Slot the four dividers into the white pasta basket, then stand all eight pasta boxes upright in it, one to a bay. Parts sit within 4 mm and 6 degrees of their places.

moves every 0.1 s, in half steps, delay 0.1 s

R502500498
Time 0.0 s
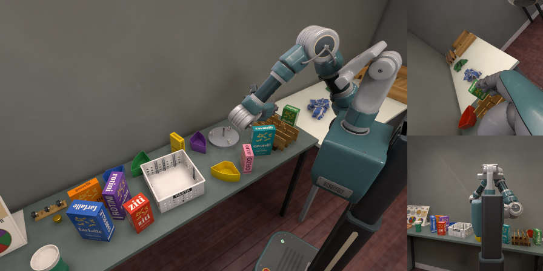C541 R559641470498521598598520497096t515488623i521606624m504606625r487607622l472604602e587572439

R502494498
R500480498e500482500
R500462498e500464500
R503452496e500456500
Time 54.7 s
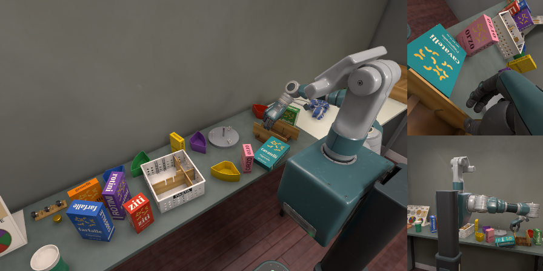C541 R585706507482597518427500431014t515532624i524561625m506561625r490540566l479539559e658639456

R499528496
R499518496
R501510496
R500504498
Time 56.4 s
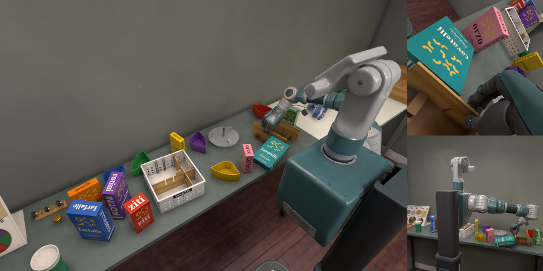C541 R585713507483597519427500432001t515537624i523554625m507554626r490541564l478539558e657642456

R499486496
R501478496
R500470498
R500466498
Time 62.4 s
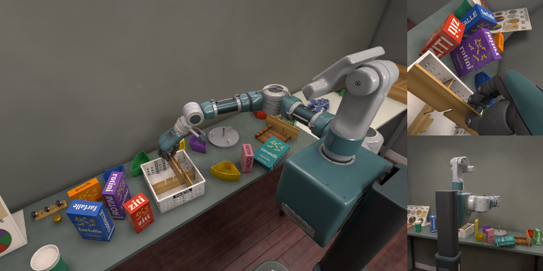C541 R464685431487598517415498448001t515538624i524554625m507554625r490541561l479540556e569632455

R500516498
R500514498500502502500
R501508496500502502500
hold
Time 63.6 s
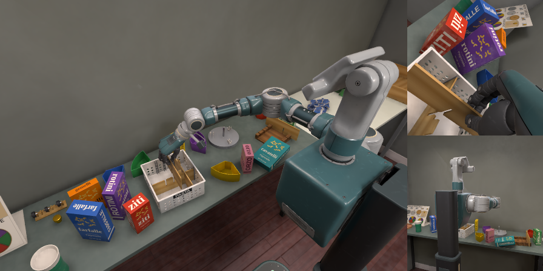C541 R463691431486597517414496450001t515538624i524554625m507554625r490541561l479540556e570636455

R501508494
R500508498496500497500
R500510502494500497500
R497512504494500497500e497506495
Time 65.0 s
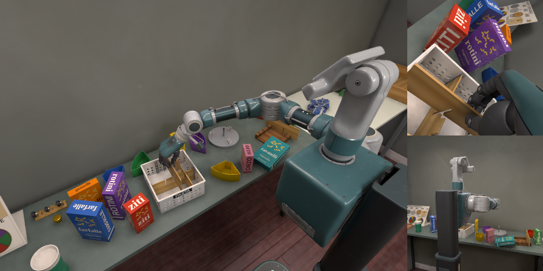C541 R463696432488598513413496450001t515538624i524554625m507554625r490541561l479540556e569638454

hold
R500502498
R500506498
R501512496
R501516496
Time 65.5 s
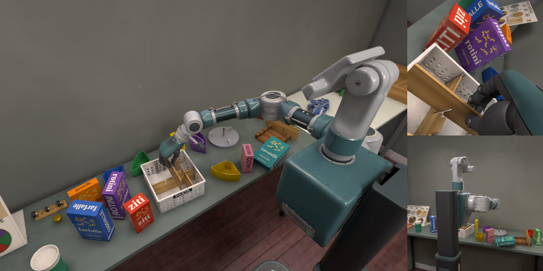C541 R463696432488598513413496450001t515538624i524554625m507554625r490541561l479540556e569639454

R501524496
R501532496
R501540496
R500544498
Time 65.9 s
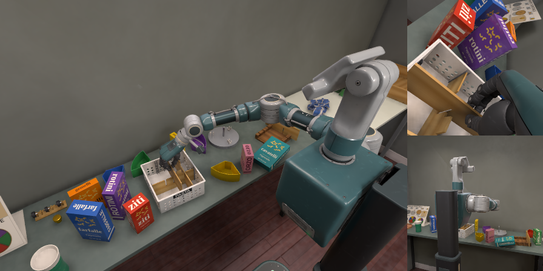C541 R463701432488598513413496450001t515538624i524554625m507554625r490541561l479540556e568642453

R502542498
R502536498
R500528498
R500520498
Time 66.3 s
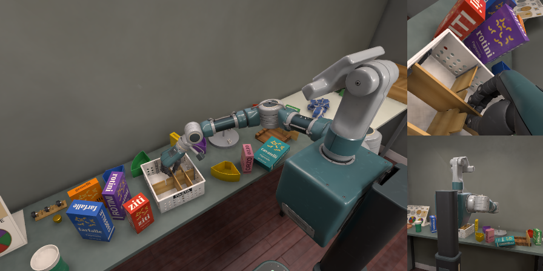C541 R463710432488598513413496450001t515538624i524554625m507554625r490541561l479540556e568647452

R500514498
R500508498
hold
hold
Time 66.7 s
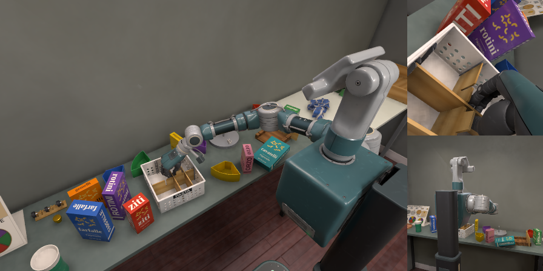C541 R463713432488598513413496450001t515538624i524554625m507554625r490541561l479540556e568649451

Rt500502500i500499500m500499500
Rt500499500i500500501m500499500
Ri500501500m500501500
Rt500498500i500502500m500502500
Rt500498500i500503499m500503500
Rt500497500i500503500m500503500
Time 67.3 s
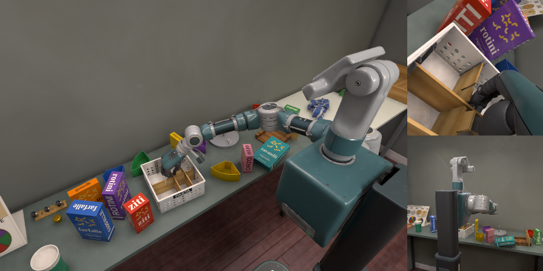C541 R463714432488598513413496450003t515537624i524555626m507555625r490541561l479540556e568650451

Ri500504500m500505500r500500502l500500502
Rr500499503l500499502
Ri500502500l500499502
R500500498i500501500r499500502l500500502
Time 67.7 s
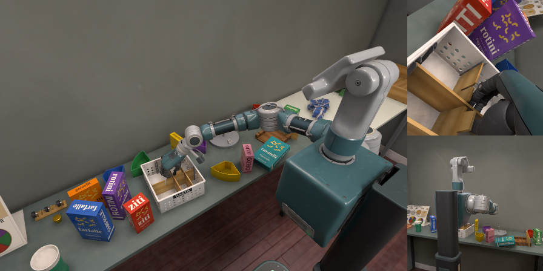C541 R463714432488598513413496450011t514534624i524559625m507560625r491541563l479540557e568650451

R500498498r500500502l500500502
R501492496r500500502
R501482496e499484504
R500470498
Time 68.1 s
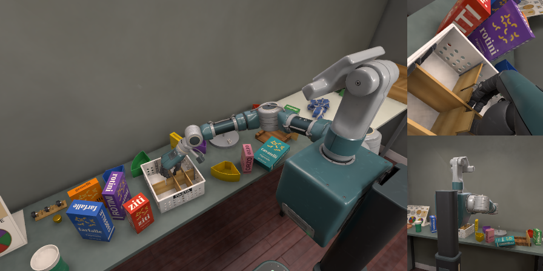C541 R463713432488598513413496450012t515534624i524560625m507561625r490540566l478539560e568649451

R502462498
R502456498
R500460498
R500468498
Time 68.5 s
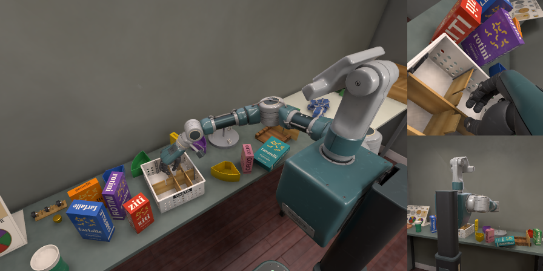C541 R463705432488598513413496450012t515534624i524560625m507561625r490540566l478539560e568644453

R501480496
hold
hold
hold
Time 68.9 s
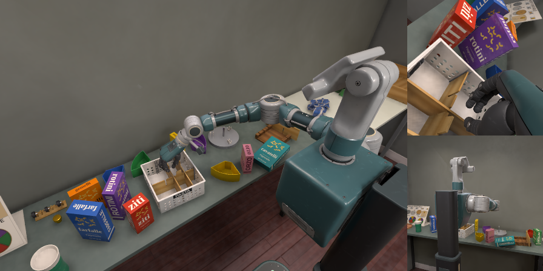C541 R463701432488598513413496450012t515534624i524560625m507561625r490540566l478539560e569642453

R508498503t500499500i500501500
R519494509
R535492521502498500500
R550492532e547492527
R568492543502498500500e564492534
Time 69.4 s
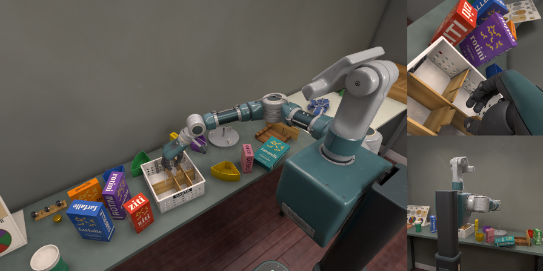C541 R467700434488598513414496450013t515533624i524561625m507561625r490540566l478539560e572642456

R581494551502496500500e582496536
R591496556e588500533
R593498556500496498500e591500528
R593500556502494498500e590502521
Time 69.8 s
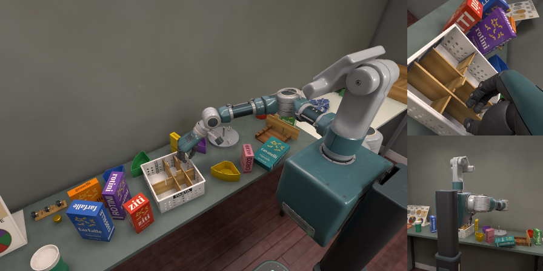C541 R483699445487598514415496448013t514533624i524561625m507561625r490540566l478539560e589640463

R593500556e593504516
R592498558502496500500e587498511
R592498558502496500500
R590500558502496498500
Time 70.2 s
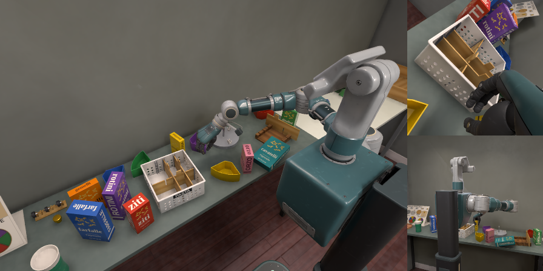C541 R506699460486598516417497445013t514533624i524561625m507561625r490540566l478539560e614640467

R592500558502496498500
R592500558502496498500
R592500558500496498500e574494489
R591500556500494498500
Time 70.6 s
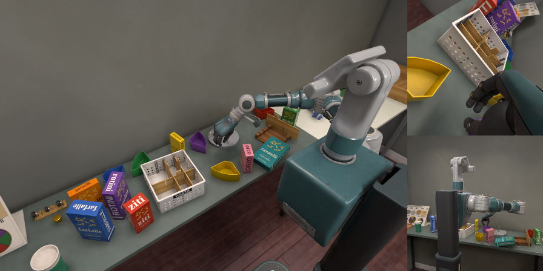C541 R526699473486598517418499442013t514533624i524561625m507561625r490540566l478539560e631640466

R590498558502494500500
R592498558502496500500
R592498558502496498500
R590498558502496498500e545490484
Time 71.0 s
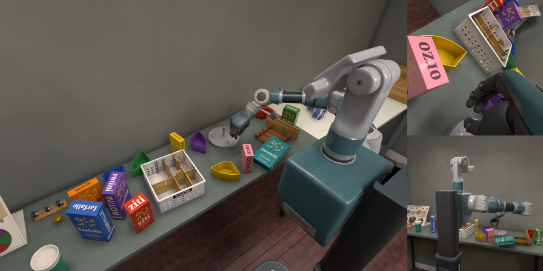C541 R543699485485597517420499440013t514533624i524561625m507561625r490540566l478539560e642640463

R590500558502496498500
R592498558502496498500
R593498556502496498500
R593498556502496500500
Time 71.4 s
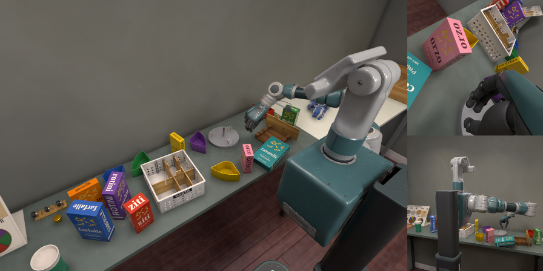C541 R563699498486597518422500437013t514533624i524561625m507561625r490540566l478539560e651638459

R592498558502496500500
R592500558502496498500e507494497
R590498558502496498500e498496502
R589498556502496498500e491498505
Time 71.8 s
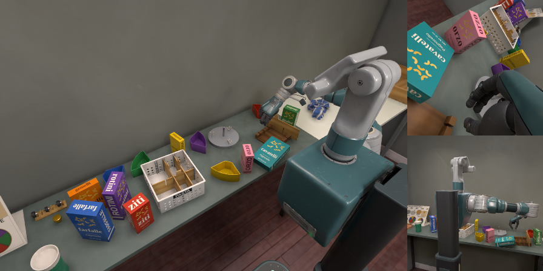C541 R583699511485597519424501435013t514533624i524561625m507561625r490540566l478539560e655638457

R585500551502496498500
R572498545
R558498535502498498500
R539498522
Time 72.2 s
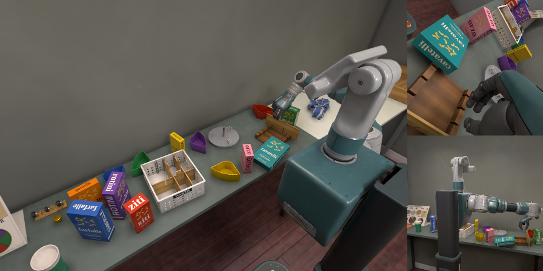C541 R601699523484597520426502433013t514533624i524561625m507561625r490540566l478539560e653638458

R525498512
R512498504
hold
hold
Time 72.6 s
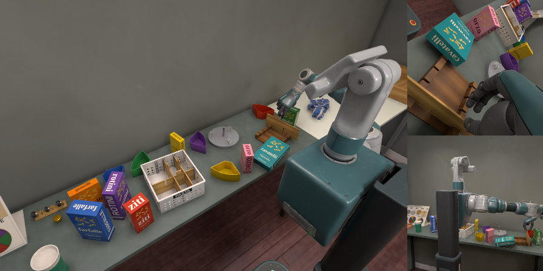C541 R607699527485597520426503432013t514533624i524561625m507561625r490540566l478539560e651638459

hold
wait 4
R499502496
R499508496500498502500
R499518494
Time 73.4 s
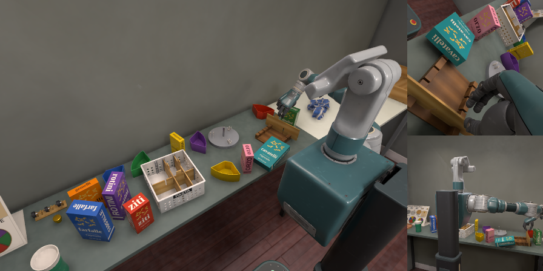C541 R607700527485597520426503432013t514533624i524561625m507561625r490540566l478539560e651638460

R499526494498500502500
R499532494498500502500
R499534496
R499532496
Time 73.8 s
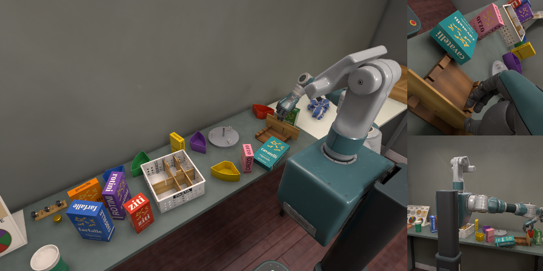C541 R607706527483597519427501432013t514533624i524561625m507561625r490540566l478539560e649641460

R499526496
R499518496
R499508496
hold
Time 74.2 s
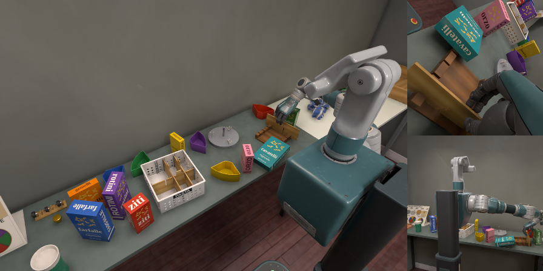C541 R607711527483597519427501432013t514533624i524561625m507561625r490540566l478539560e646644460

R501500494
hold
hold
Rt501503500i500497500m499497500
Rt501506500i500495500m499495500
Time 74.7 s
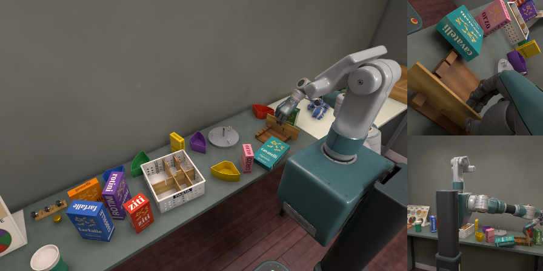C541 R607712527483597519427501432013t514533624i524561625m507561625r490540566l478539560e646644460

Ri500494500m500495500
Rt500505500i500494500m500495500
Rt500505500i500494500m500495500
Rt500502499i500498499m500499499
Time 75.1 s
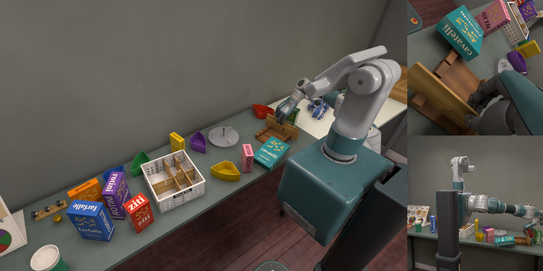C541 R607712527483597519427501432002t515538625i524555626m506555626r490540566l478539560e646644460

Rt500504498i499499499m500499499r500500498l501500498
R499494496r500500497
R499488496l500500497
R501480496r500501498
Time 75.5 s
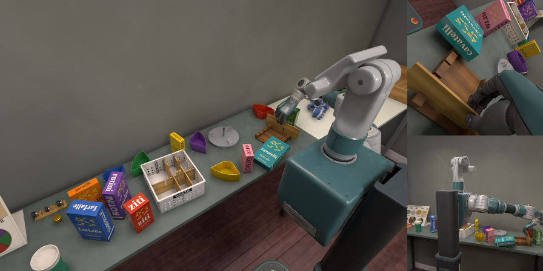C541 R607712527483597519427501432001t515539624i524555626m506555626r490540564l479539558e646644460

R499474496
R499468496e502484502
R499464496e504482501
R501466496e502486502
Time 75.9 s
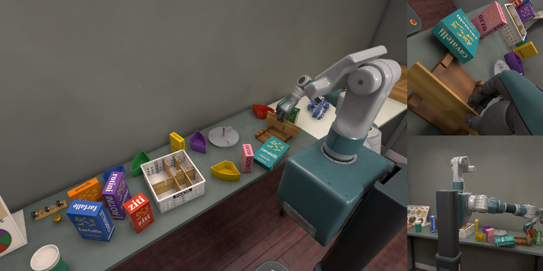C541 R607707527483597519427501432001t515539624i524555626m506555626r490541562l478539556e648642460

R501472496
R499478496
R499486496
R501492496
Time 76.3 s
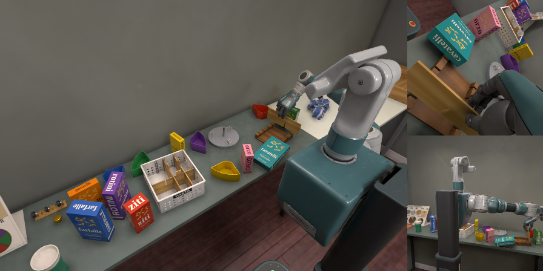C541 R607701527483597519427501432001t515539624i524555626m506555626r490541562l478539556e650639460

hold
hold
hold
R499488496
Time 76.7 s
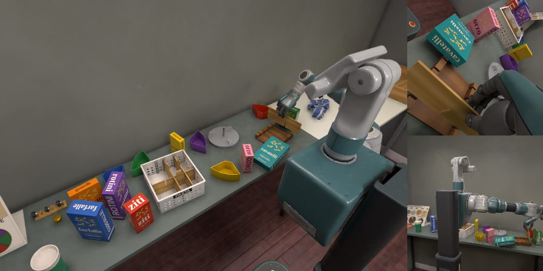C541 R607700527483597519427501432001t515539624i524555626m506555626r490541562l478539556e650639460

R499476496
R493458493
R486444488
R473430478
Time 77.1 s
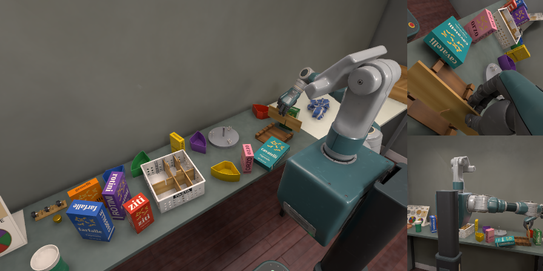C541 R606696527483597519427501432001t515539624i524555626m506555626r490541562l478539556e651637460

R462422470500502502500
R447420462
R438424456500504502500e515474494
R428428453
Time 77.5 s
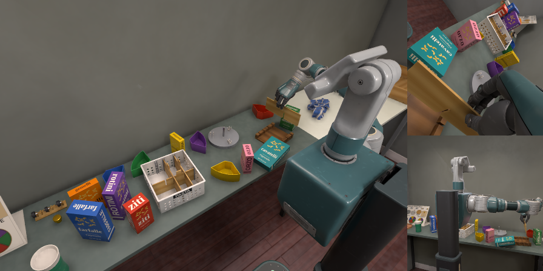C541 R599680521483597519426500432001t515539624i524555626m506555626r490541562l478539556e656633458

R425436448
R419448446500502502500
R415460443500504502500
R412474440500504502500
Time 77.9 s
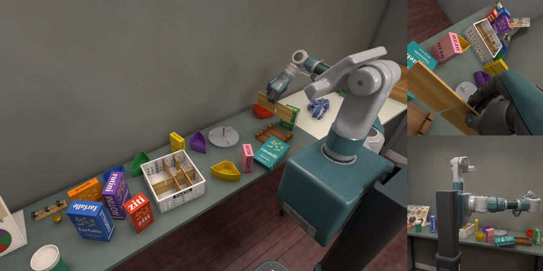C541 R583667511483597519425500434001t515539624i524555626m506555626r490541562l478539556e657629457

R410486438500504502500e482498510
R408496436500504502500e480494511
R406502436500504502500
R406508436499504504500
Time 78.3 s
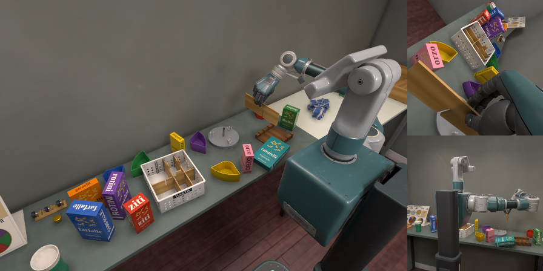C541 R564663498482596520423499436001t515539624i524555626m506555626r490541562l478539556e653628459

R408510438
R408512438500504502500
R408514436500504502500e451500519
R408516436499504504500
